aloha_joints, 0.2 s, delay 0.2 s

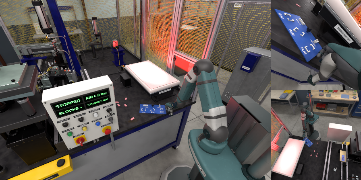R joints 78 32 136 -25 0, 162 -424 1, 0 0 -100, 20 -98 0, 35, tips 15 12 111, 16 80 112, 7 44 74. Torso joints 646. Base. Camera 501 415 871, -5 -81 -58, -100 7 -1
[1.368, 0.555, 2.372, -0.430, -0.003, 0.36, 0.015, 0.012, 0.111, 0.016, 0.080, 0.112, 0.007, 0.044, 0.074, 0.646, 0.000, 0.000, 0.000]

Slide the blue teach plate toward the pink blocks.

[1.353, 0.559, 2.372, -0.433, 0.000, 0.37, 0.015, 0.012, 0.111, 0.016, 0.081, 0.112, 0.007, 0.044, 0.074, 0.646, 0.000, 0.000, 0.000]
